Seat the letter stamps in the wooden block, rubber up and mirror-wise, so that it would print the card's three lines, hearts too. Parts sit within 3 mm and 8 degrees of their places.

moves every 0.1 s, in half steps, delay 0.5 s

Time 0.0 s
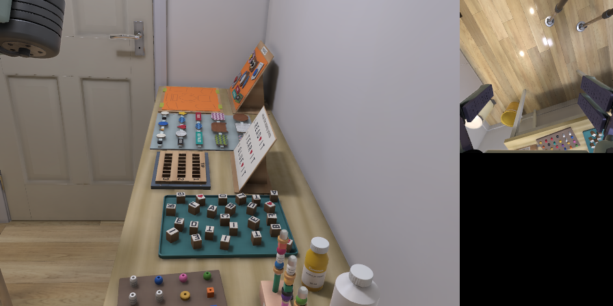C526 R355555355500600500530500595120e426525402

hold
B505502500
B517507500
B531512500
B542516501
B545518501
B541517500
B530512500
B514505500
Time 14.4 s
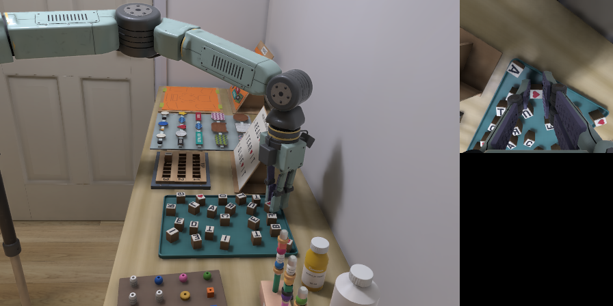C526 R530615429500600501558500419018e452538471

R429484502500554500500
R407484515499572502500
R394486531499584502500
R389490544499588502500
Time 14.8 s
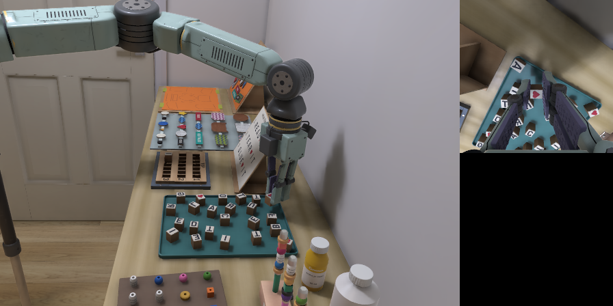C526 R530609429500600500557500418018e451535471

R392492552499590502500e423496588
R396496561501590503500
R402500567501588503500
R408502574501588503500
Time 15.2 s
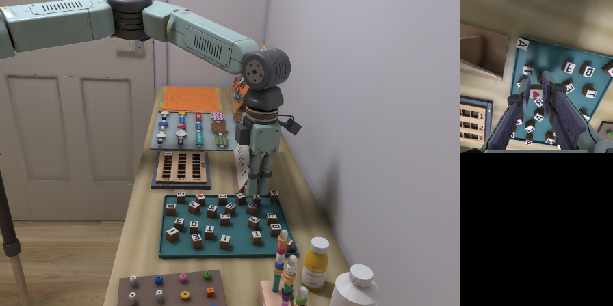C526 R516605429501600500522500402018e444530483

R412506583501590503500
R420510589501590503500
R442512581501576503500
R460514572501564503500
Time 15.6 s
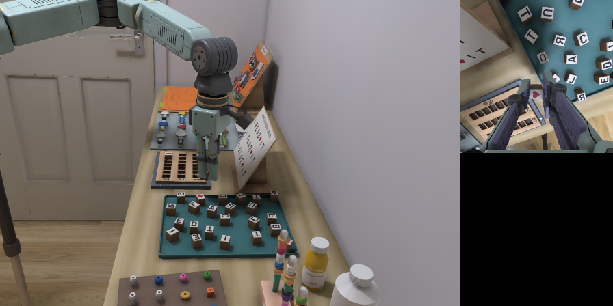C526 R492604440501600500456501410018e427528502

R480512551499544502500
R493508530499524502500
R499504515502510501500
hold
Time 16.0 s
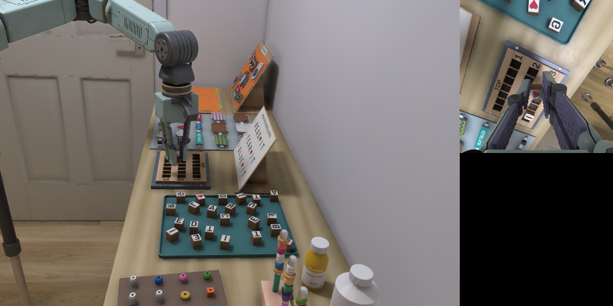C526 R473605457501600500410501457018e405528516

hold
hold
R501514498
R501526498
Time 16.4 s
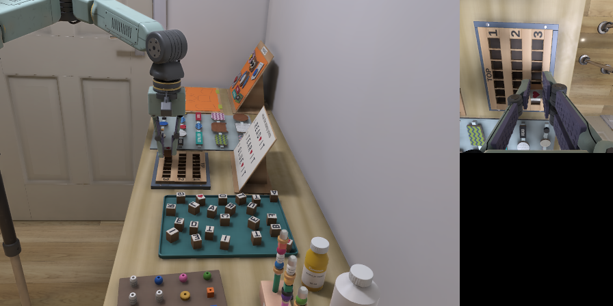C526 R467607469500600499400500491018e395530521

R500526500
R500520500
R500520500
R500524500
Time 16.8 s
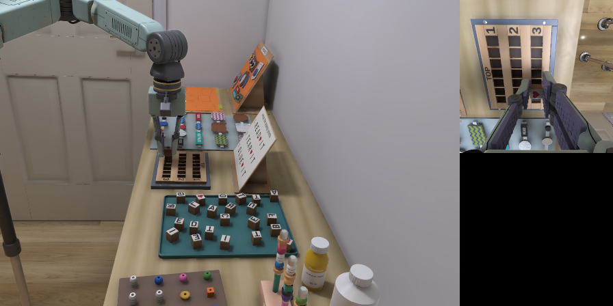C526 R467607469500600500400500492018e394530521

R500524500
hold
hold
R500506500
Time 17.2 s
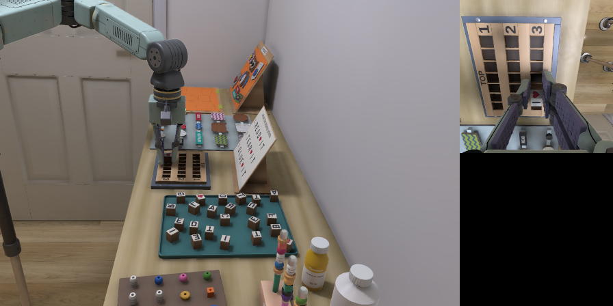C526 R467612469500600500400500492018e395533521

R500502500500500500510
R500502500500500500506
hold
hold
R497498501
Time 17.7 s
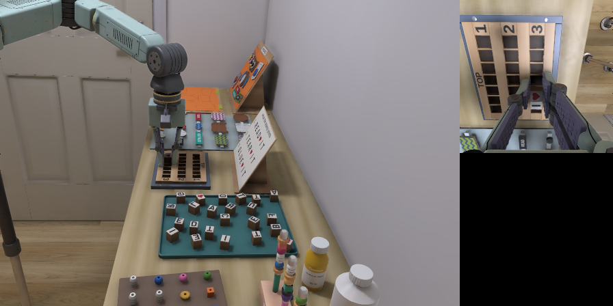C526 R467614469500600500400500492018e396534521

R497480501
R500464500
R500474500
R500492500
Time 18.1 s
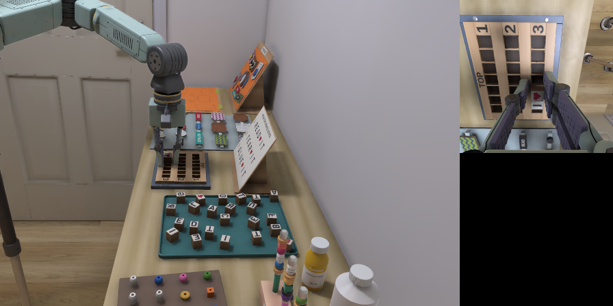C526 R467614469500600500400500492023e396534521

R500500500
R500500500500500500476
hold
hold
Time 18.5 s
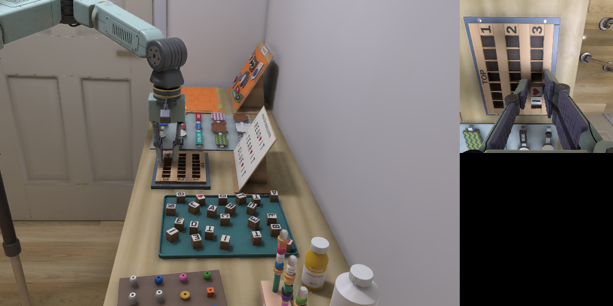C526 R467610469500600500400500492024e395531521

hold
hold
hold
hold
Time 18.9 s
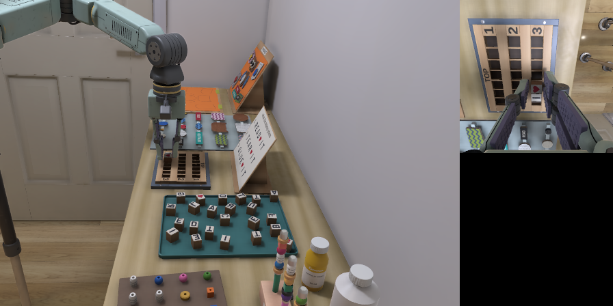C526 R467609469500600500400500492020e395531521

R500504500
R501512498
R501524498
R500534500
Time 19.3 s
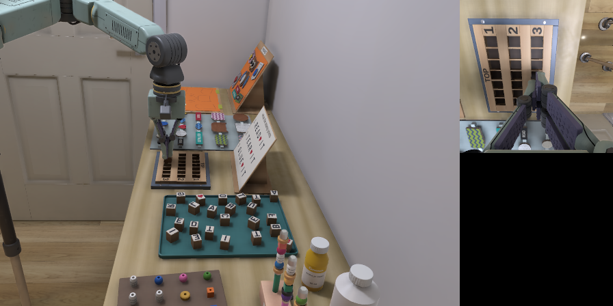C526 R467609469500600500400500492000e395531521

R498534499
hold
hold
R499508497e496512503
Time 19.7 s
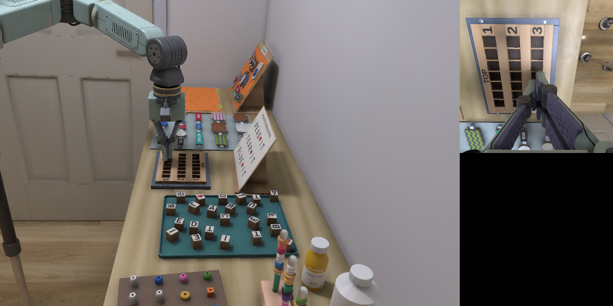C526 R467610469500600501400500492000e395531521

R500492496496500503516
R499486479497500501500
R501484462501502498500
R511486436504502500500
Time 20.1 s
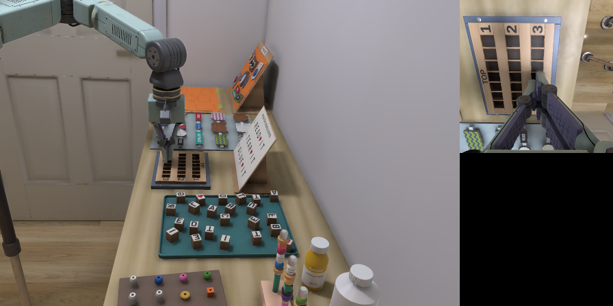C526 R467611469501600502400501492000e395532520

R527488417504502500500
R545488409504504500500
R562490411506504501500
R575494422506502501500
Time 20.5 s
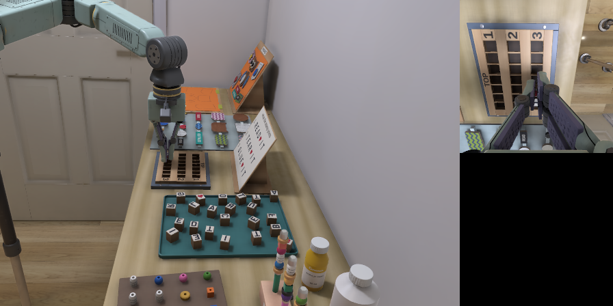C526 R467610466500600500400500492006e396532520

R582496432504502500500
R591498441504504500500
R595502452505504498500
R600504464505504498500
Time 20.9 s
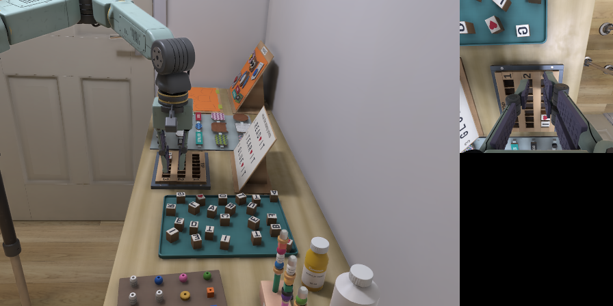C526 R475607448500600504400500494022e412530513

R606506474505504498500
R609512489505504498500
R605514505506504497500
R591512520
